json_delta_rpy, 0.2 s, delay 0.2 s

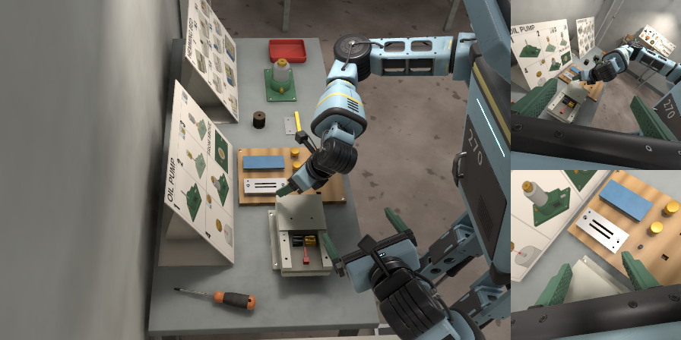R 501 -123 106, 42 -34 -84, -64 -77 -2, 75. L 435 236 405, 16 -94 -32, -93 -25 27, 110. Base. Camera 667 791 1193, -5 -66 -75, -100 5 3

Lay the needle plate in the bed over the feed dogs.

{"right": {"position": {"x": 3.6, "y": -17.8, "z": -21.6}, "rotation": {"roll": -2.5, "pitch": -6.0, "yaw": 15.1}}}
